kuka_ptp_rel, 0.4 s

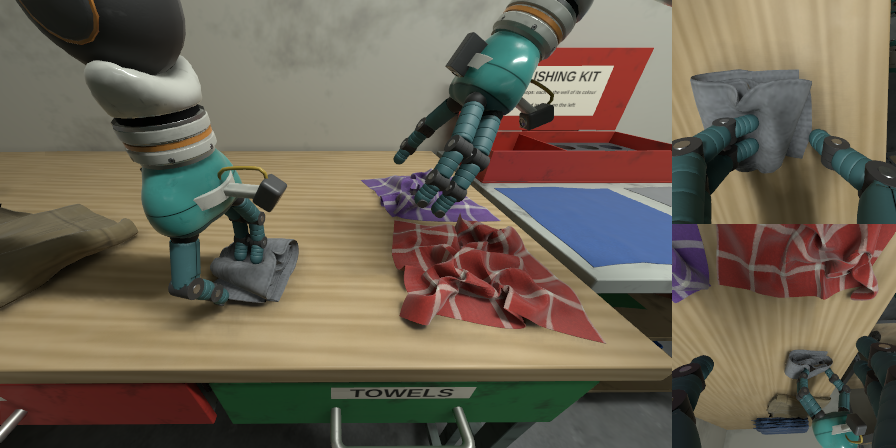R joints 62 49 -39 96 90 -82 -130, 483 -100 945, 0 50 -86, -100 -1 0, 125, tips 0 -72 145, 12 70 147, -12 70 146. L joints 111 48 -119 116 -98 47 -103, 406 121 852, 13 -2 -99, -96 24 -13, 44, tips 0 31 146, 12 -30 147, -12 -30 147. Torso joints 480. Base. Head 0 33. Camera 197 0 1054, 84 0 -54, 0 -100 0

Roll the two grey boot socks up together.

R: GRIP(125.5)
L: PTP_REL {A1 -0.32, A2 2.90, A3 -0.73, A4 0.18, A5 1.91, A6 0.22, A7 -2.71}
L: GRIP(42.8)
